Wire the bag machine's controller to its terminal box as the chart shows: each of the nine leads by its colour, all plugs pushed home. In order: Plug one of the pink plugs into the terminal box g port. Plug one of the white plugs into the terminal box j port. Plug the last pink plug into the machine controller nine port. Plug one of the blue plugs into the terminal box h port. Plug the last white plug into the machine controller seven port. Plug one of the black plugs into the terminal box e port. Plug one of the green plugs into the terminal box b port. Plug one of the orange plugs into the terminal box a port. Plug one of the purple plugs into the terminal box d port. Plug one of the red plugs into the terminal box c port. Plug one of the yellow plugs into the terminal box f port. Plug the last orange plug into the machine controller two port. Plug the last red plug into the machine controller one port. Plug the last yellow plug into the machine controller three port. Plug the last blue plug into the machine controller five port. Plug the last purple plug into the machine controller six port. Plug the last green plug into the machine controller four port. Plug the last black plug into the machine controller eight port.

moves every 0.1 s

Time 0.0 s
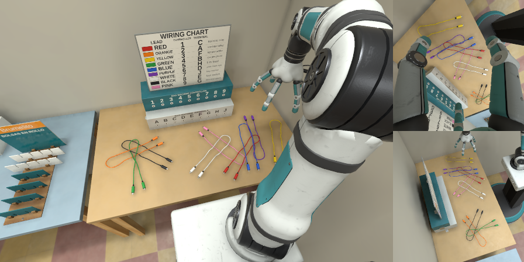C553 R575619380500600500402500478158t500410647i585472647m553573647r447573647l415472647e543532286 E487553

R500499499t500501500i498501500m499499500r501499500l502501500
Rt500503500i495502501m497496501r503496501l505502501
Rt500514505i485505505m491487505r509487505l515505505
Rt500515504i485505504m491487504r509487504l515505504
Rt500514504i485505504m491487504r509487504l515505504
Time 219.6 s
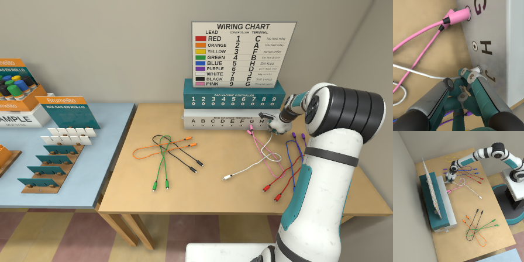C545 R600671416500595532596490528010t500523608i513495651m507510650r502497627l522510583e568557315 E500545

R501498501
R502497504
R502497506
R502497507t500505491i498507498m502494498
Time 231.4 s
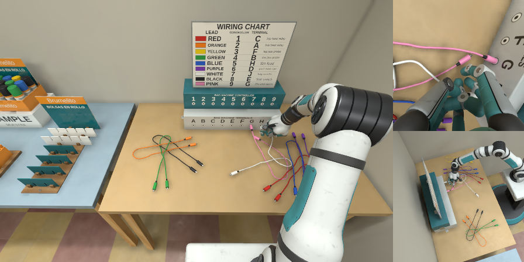C545 R590669408477593527554489584017t500523609i520494647m512517647r503495627l522509582e569556312 E500545

R488520493501495500500
R493518495501497500500
R498513497
R500507499
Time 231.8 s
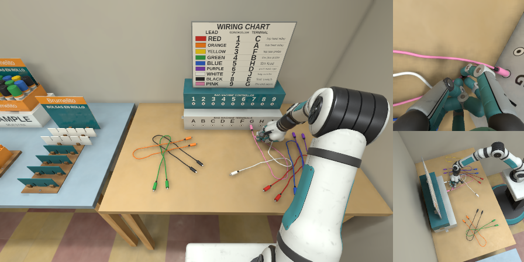C545 R586678406476593526549489586017t500523608i520494647m512517647r503495627l522509582e570558314 E500545

hold
hold
hold
Ri494502500m496495500
hold
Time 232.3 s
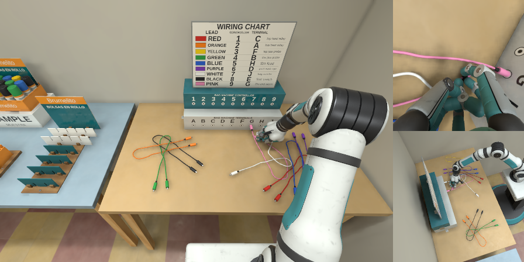C545 R586678407476593527549488586017t500523609i519494647m512516647r503495627l522509582e570558315 E500545

Ri494502500m496495500
Ri495502500m496494500
Ri494502499m497494500
Ri493503499m498493499
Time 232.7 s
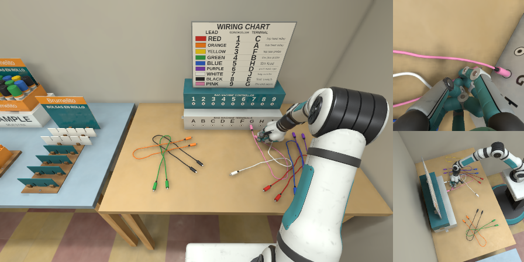C545 R586678407476593527550488586013t500523608i513495648m508512648r503495627l522509582e570558315 E500545

Ri493505498m497491497
R500500498i493506497m497490495
Ri494507495m500493496
Ri499507497m504496498
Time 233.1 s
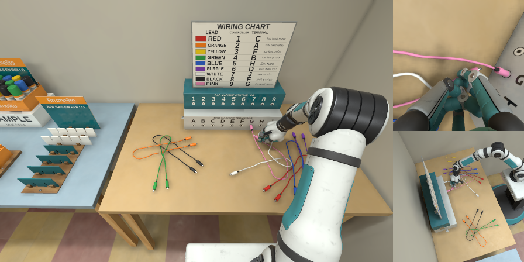C545 R586677407476593527550488586011t500523609i510495648m506510648r503495627l522509582e570558314 E500545

hold
hold
hold
R500501500
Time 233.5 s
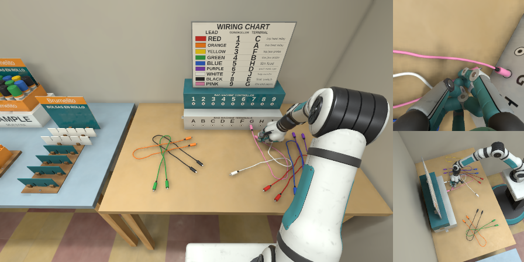C545 R586678406476593527550488586013t500523607i512496647m508512648r503496627l522510583e570558315 E500545

hold
hold
R500498500
R500496500
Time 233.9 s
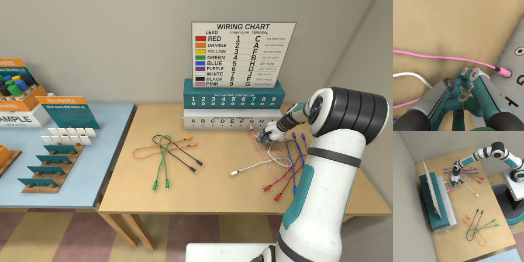C545 R587677407475593527550488586013t500523608i512496647m508512648r503495627l522510583e570558315 E500545

R502491499
R505486499
R507484499
R506485499
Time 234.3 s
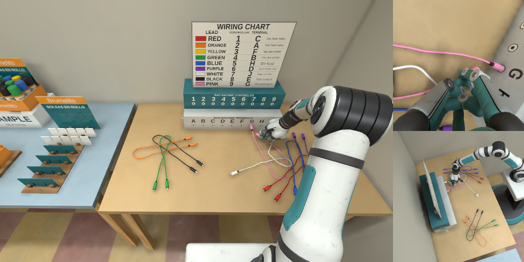C545 R588673407476593527550488586013t500523607i512496647m508511648r503496627l522510583e570557313 E500545

R503488499
R502491499
hold
hold
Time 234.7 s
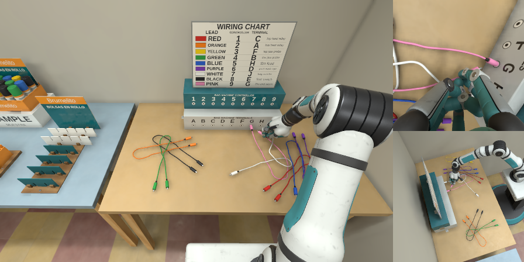C545 R590669406476593527550488586013t500523608i512497647m509511648r503496627l522510583e570555311 E500545

hold
hold
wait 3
R503492498501505502500
R507484496502511503500
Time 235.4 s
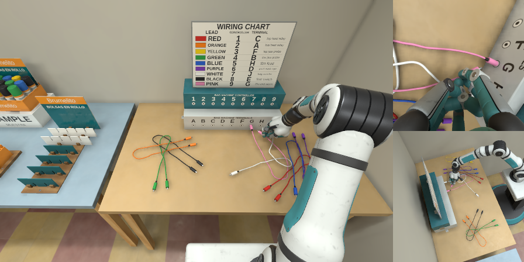C545 R590668406475593528552489585013t500523607i512497647m509511648r503496627l522510583e570555311 E500545

R510477495503516503500
R510475495504520502500
R510474499502521501500
R509474504499521500500
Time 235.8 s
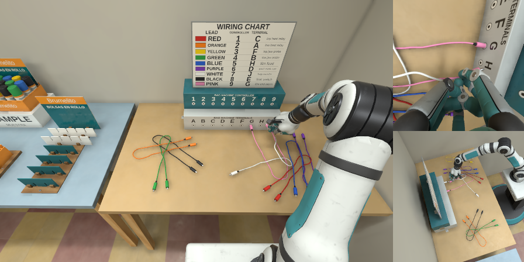C545 R594658406482591538574488566013t500523608i512497647m509511648r503495627l522510582e568549303 E500545

R508476510496521498500
R507478513494521498500
R507479518492520498500
R507482522491519499500
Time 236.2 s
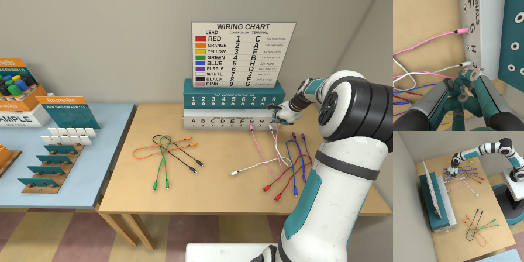C545 R598648412495594533591490541013t500523608i512497647m509511648r503495627l522510583e565549304 E500545

R505488527490514499500
R503493529491508499500
R501498525494504500500
R500499518496501500500
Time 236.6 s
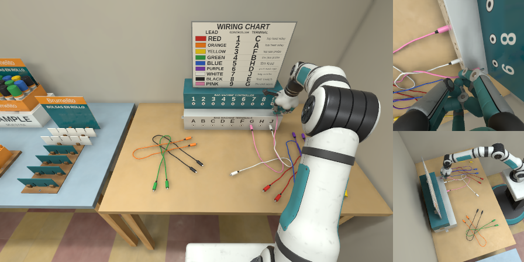C545 R600645423500598521596494528013t500523608i512497647m509511648r503496627l522510582e567559316 E500545

R500499508
hold
hold
hold
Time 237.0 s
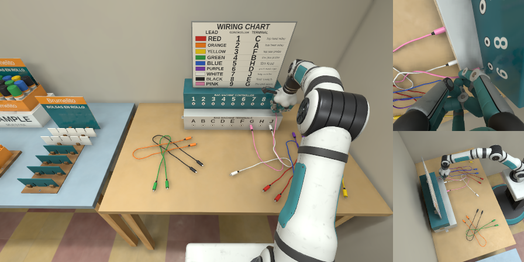C545 R600645425500598519596494529013t500523609i512497647m509511648r503495627l522509582e567561319 E500545

hold
hold
hold
R501500503
R501501506
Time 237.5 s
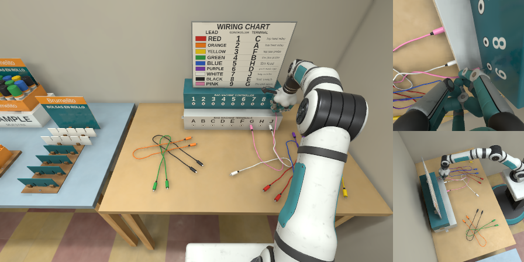C545 R600646426500598519596494529013t500523608i512497647m509511648r503496627l522510582e567562320 E500545

R501501507
R501499506
R500499504
R500499502
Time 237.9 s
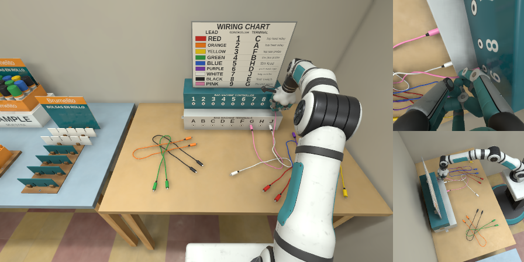C545 R600646429500598519596494529013t500523609i512497647m509511648r503495627l522510582e568565322 E500545

R500499501
R500498501
hold
R500499500
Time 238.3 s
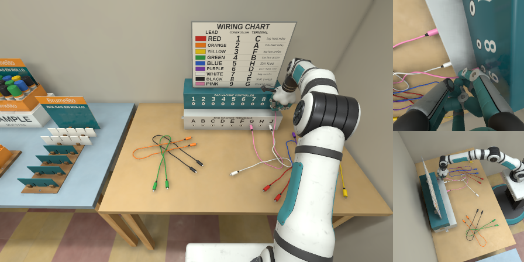C545 R600646429500598519596494529013t500523607i511496647m508511648r503496627l522510582e568566323 E500545

hold
hold
hold
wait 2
R499497500
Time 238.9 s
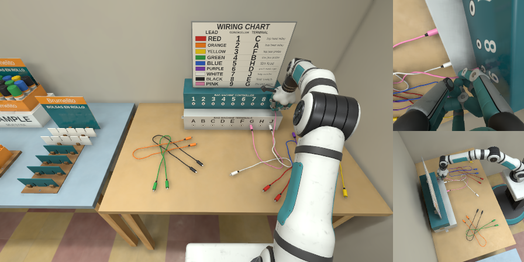C545 R600646430500598519596494529012t500523608i511496647m508511648r503495627l522510582e568566323 E500545

R499495501
R499494501
R499494501
R499496501502500500500
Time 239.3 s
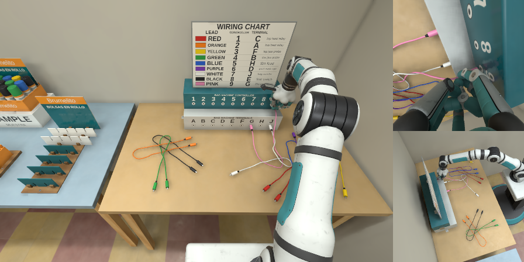C545 R600644430500598519596494529012t500523608i510496646m506511647r503495627l522510582e568566323 E500545

R499498502503500500500
R500498502504500500500
R500499502504500500500
R500499502503499500500
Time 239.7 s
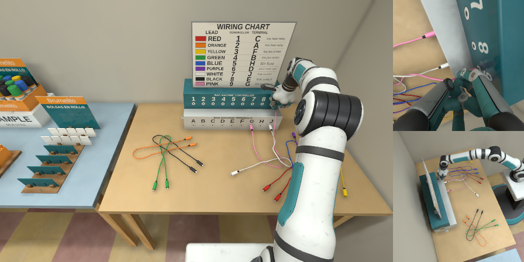C545 R600644431500597524596493528011t500523607i509495646m504510646r503496627l522510583e567564322 E500545

R500499502503499500500
hold
Rt500504491i506502502m506499501
Rt500504492i509503502m509499502
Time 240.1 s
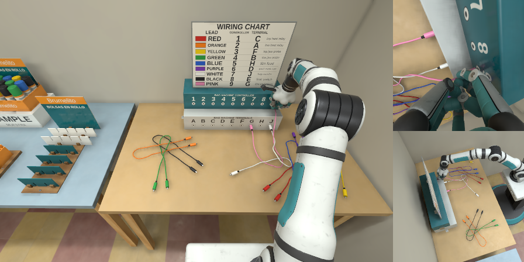C545 R600644431500597526595492529011t500523608i509495646m504510646r503495627l522510582e567563321 E500545

Ri511504503m512499502
Rt500505492i513506503m513500503
Ri513507504m514501503
Rt500504491m514501503
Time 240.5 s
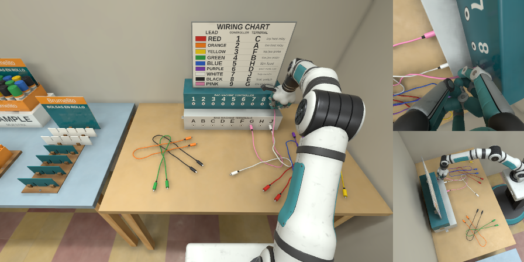C545 R600644431500597525595492529012t500524607i513494647m507510646r503496627l522510582e567563321 E500545

hold
hold
R501499503
R501499504
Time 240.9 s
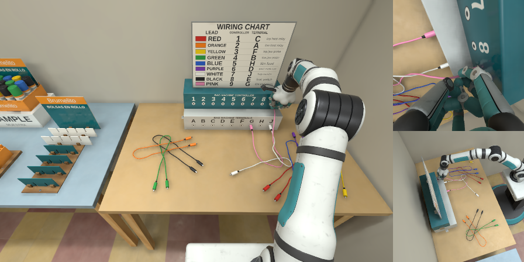C545 R600644431500597525595493529012t500523608i513494647m508510647r503495627l522509582e567563321 E500545

R501499505
R501499506
hold
hold
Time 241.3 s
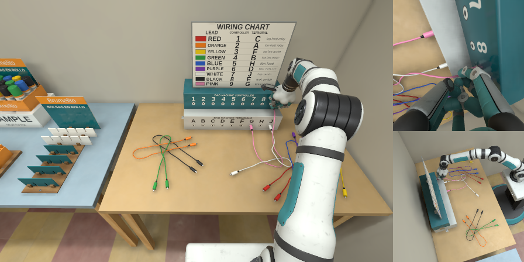C545 R600644432500597525595493529012t500523607i513493647m508510646r503495627l522509582e568564322 E500545

hold
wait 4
Rt500505492i506498500m504505500
hold
Rt500504492
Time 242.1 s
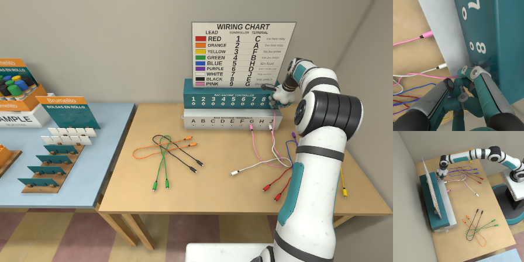C545 R600644432500597526595492529012t500523607i513492645m507511645r503495627l522510582e568564322 E500545

Ri507501500m506504500
Ri508500500m505504500
Rt500505492i506499501m505506501
Rt500505492
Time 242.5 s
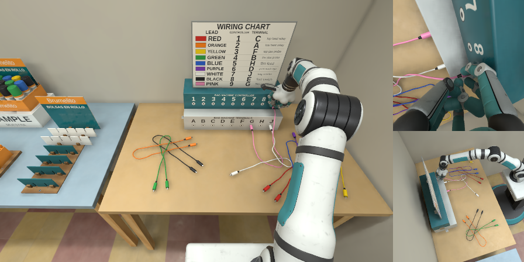C545 R600644433500597526595492529018t500523607i522492646m514517645r503495627l522509582e568564322 E500545

Rt500505492m502504501
Rt500505492i502500500
Rm500502500
Rm500501500
Ri501501500r506492489
R500499498
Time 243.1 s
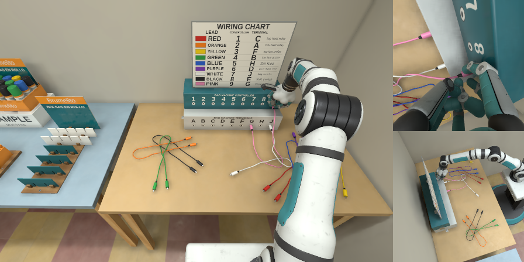C545 R600644433500597526595492529021t500524608i525492647m515521646r503495627l522509582e568564321 E500545

R500499492502500500500r506492489
R500500486503500500500
R499504487504500500500
R499508493504500500500
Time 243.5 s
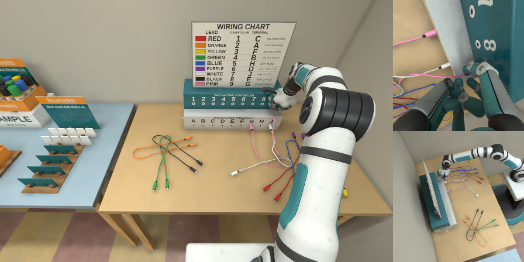C545 R600646429500595530595491528021t500524609i525492647m515521646r503495627l522509582e567559317 E500545

R499507500
R500504503501500500500
hold
R500499500501500500500
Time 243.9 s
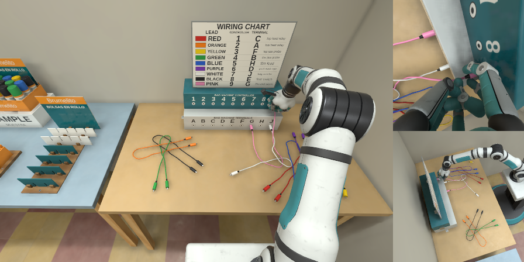C545 R600648429500595532595490528021t500523609i525492647m515521646r503495627l522509582e567560317 E500545

hold
hold
Ri494502500m496495501
hold
Ri494502500
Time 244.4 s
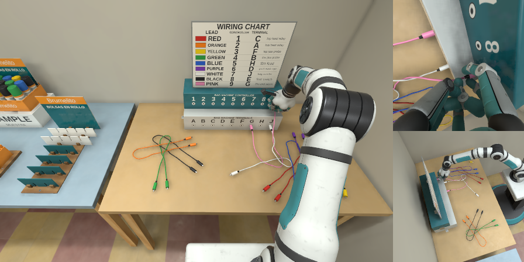C545 R600648430500595533595490528019t500524609i522493647m513519648r504495627l522509582e567559317 E500545

Ri494502500m496495500
Ri494502500m496495500
Ri494502500m496495500
Ri494502500m496495500
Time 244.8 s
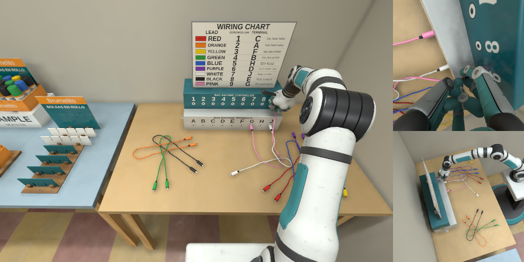C545 R600648430500595533595490528015t500523610i516495648m509514648r504494627l522509582e567559317 E500545

Ri494502499m497494500
Ri494502499m497494499
Ri494503499m498493499
Ri494504499m497491497
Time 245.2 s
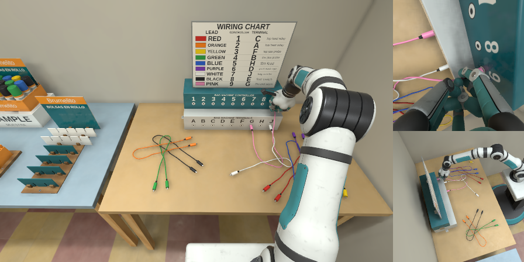C545 R600648430500595533595490528013t500524609i513494649m507511649r504495627l522509582e567559317 E500545

Ri494505499
Ri493507497
R500499499
R501497501
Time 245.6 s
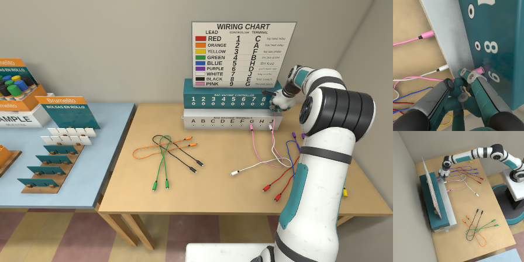C545 R600647430500595533595490528012t500524608i511495650m506511650r503495627l522510582e567559317 E500545

R501496504
R501495506
R500495508
R500496508i499508499m503494499
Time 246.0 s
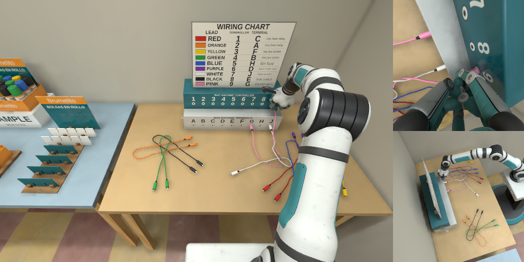C545 R600646433500595532595490528009t500524609i506493648m500508647r503495627l522510582e567561319 E500545

R500497508m506496500
R500497506i502509499m508498501
Ri500509499m505495499
Rt500504491
Rt500504491
hold
Rt500504492
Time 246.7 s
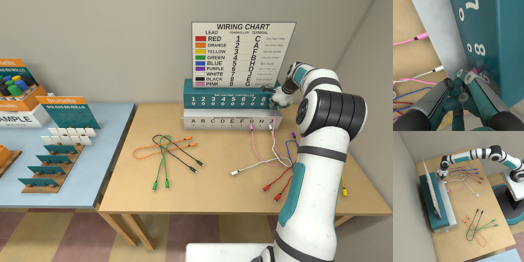C545 R600646434500595532595490529009t500523608i505492648m499507646r503494627l522509582e567563321 E500545

hold
Rt500505492
hold
Rt500504491
R500498502
R500498498
R500499495t500504492
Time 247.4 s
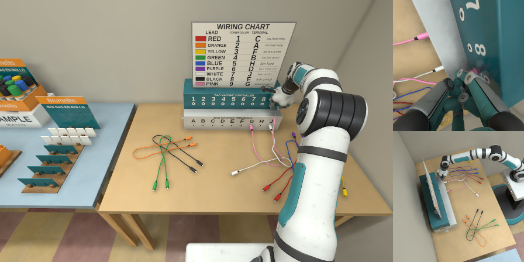C545 R600646433500595532595490528009t500523607i506492648m500507647r503494627l522509582e567562320 E500545

R500499493t500505492i499509498m504495499
R500499492t500505493i497508497m502493498
R500499493t500505492i495507496m499492497
R500499494t500504491i492506495m497491495
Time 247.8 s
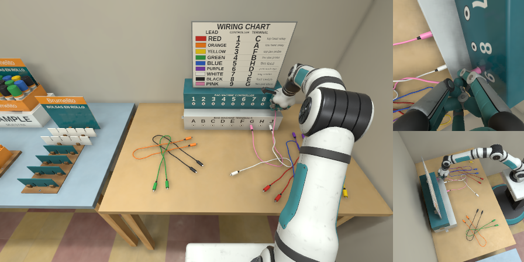C545 R600646431500595533595490528011t500524607i510495649m505509649r503495627l522510582e567560317 E500545

Rm496490495
hold
Rt500504492i492506495m498491496
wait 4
Rt500504491i506498501m504505501
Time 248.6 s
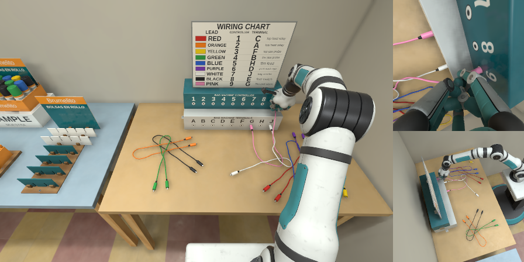C545 R600646430500595533595490528010t500523607i510496649m504508648r503494627l522509582e567560317 E500545

Rt500504492
Ri506498501m504505501
Rt500505493i506498500m504505501
R500500499i506498500m504505501
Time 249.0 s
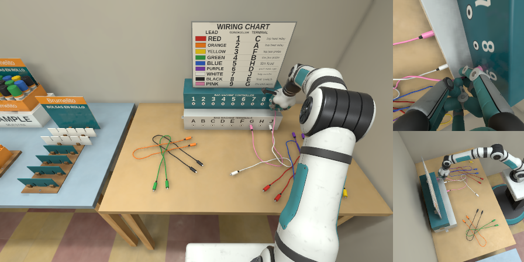C545 R600646430500595533595490528015t500523609i516493650m508514649r504494627l522509582e567559317 E500545

Ri506498500m504505500
Ri507499500m504505500
Ri507499500m505505500r506493489
Ri507499500m505505500
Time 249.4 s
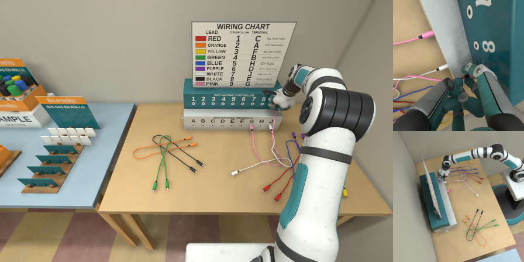C545 R600646430500595533595490528020t500523608i524492649m513519649r504494627l522509582e567559317 E500545

Ri506498499m505505500
Ri504499499m504505499
Ri502500498
R500497498i500501498m501501498
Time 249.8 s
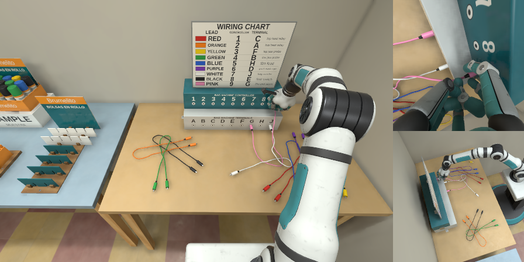C545 R600646430500595533595490528024t500523609i528491648m517524648r504494627l522509582e567559317 E500545

R500489493
R500481486499500500500
R500478477498500500500
R500481471497500500500
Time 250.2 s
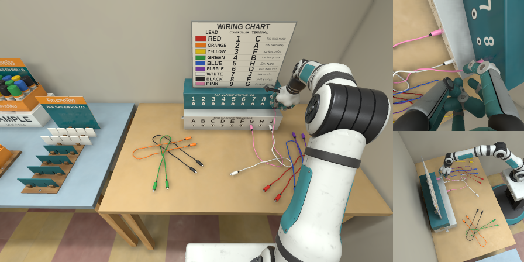C545 R600639423500595531595491528024t500523609i527492647m517523647r504494627l522509582e566555312 E500545

R500485475497500500500
R500490482497500500500
R500495490
hold
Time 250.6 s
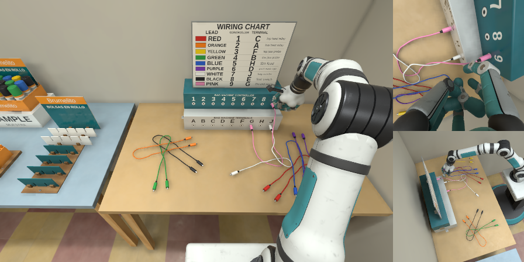C545 R600636416500596528595491529024t500524608i527492647m517523647r504494627l522509582e564550307 E500545

hold
hold
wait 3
R500501487500497500500
R501503474500494500500
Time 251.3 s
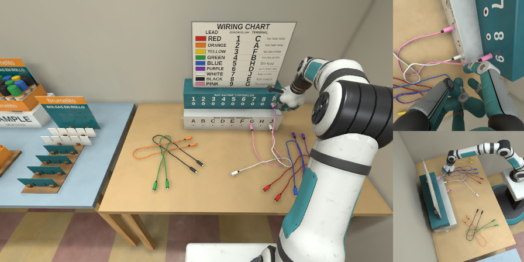C545 R600636414500596527595492530024t500523608i527492647m517523647r504494627l522509582e564549305 E500545

R501504462501491500500
R501506454500488500500
R501507450500487500500
R501507450500486501500
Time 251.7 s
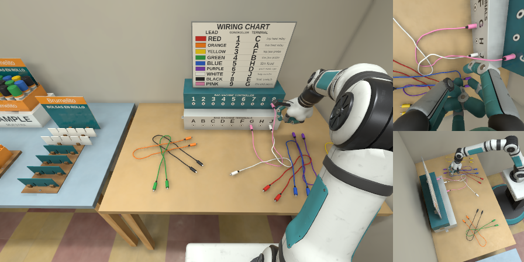C545 R600639396495596528589491546024t500524609i527492647m517523647r504494627l522509582e562542293 E500545

R502508454500481501500
R503509460500476500500
R503510470500471500500
R503510479500467501500
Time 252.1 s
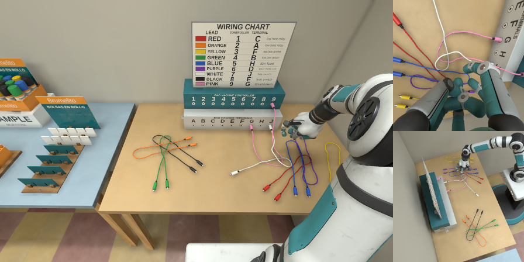C545 R600643380487596526572491569024t500523609i527492647m517523647r504494627l522509582e562539285 E500545

R503510486500464501500
R503510490500464501500
R503510492501464501500
R502510492501463501500
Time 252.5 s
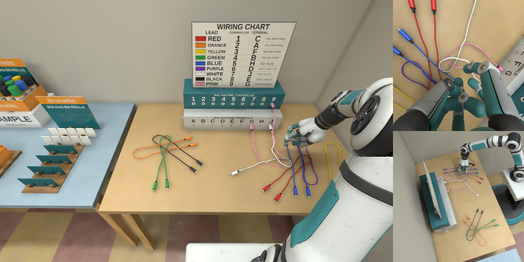C545 R601648374472595515520490598024t500524608i527492647m517523647r504494627l522509582e567542290 E500545

R501510492500463501500
R500510493500463501500
R499510493500463501500
R499509493500464501500
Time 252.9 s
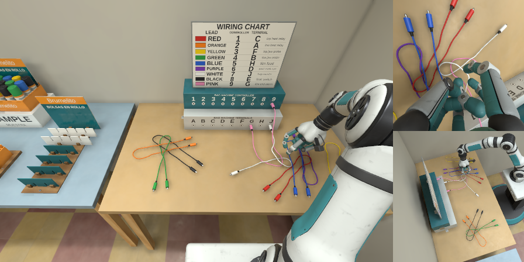C545 R601653370467594498464490593024t500523609i527492647m517523647r504494626l522509582e571546297 E500545

R498509493500464501500r506493489
R497510492500464500500
R496510491500464500500
R496510488499464501500
